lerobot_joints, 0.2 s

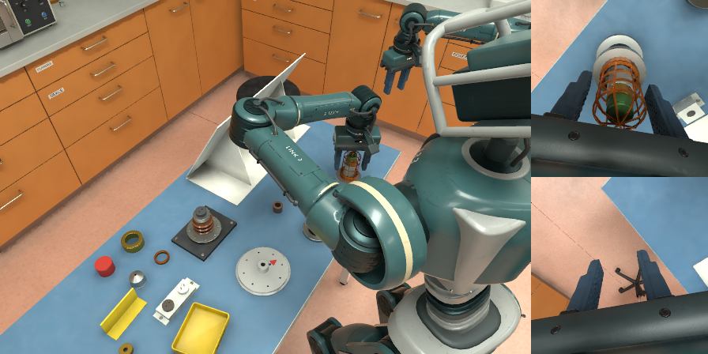R joints 112 47 -107 91 -76 89 -139, 501 -261 202, 1 0 -100, 0 100 0, 41. L joints 98 12 -100 106 -85 80 -116, 365 -20 109, 1 0 -100, 48 88 0, 63. Torso joints 406. Base. Camera -211 545 868, 61 -32 -72, -47 -88 0
{"right_j1.pos": 111.8, "right_j2.pos": 47.2, "right_j3.pos": -106.9, "right_j4.pos": 90.7, "right_j5.pos": -75.8, "right_j6.pos": 89.1, "right_j7.pos": -138.7, "right_grip.pos": 37, "left_j1.pos": 97.8, "left_j2.pos": 12.4, "left_j3.pos": -100.3, "left_j4.pos": 105.7, "left_j5.pos": -85.2, "left_j6.pos": 79.5, "left_j7.pos": -116.4, "left_grip.pos": 57, "t1.pos": 405.6, "forward.pos": 0.0, "left.pos": 0.0, "turn_left.pos": 0.0}

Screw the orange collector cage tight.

{"right_j1.pos": 111.8, "right_j2.pos": 47.2, "right_j3.pos": -106.9, "right_j4.pos": 90.8, "right_j5.pos": -75.8, "right_j6.pos": 89.1, "right_j7.pos": -138.7, "right_grip.pos": 37, "left_j1.pos": 97.9, "left_j2.pos": 12.4, "left_j3.pos": -100.3, "left_j4.pos": 105.7, "left_j5.pos": -85.3, "left_j6.pos": 79.5, "left_j7.pos": -116.6, "left_grip.pos": 62, "t1.pos": 405.8, "forward.pos": 0.0, "left.pos": 0.2, "turn_left.pos": 0.0}
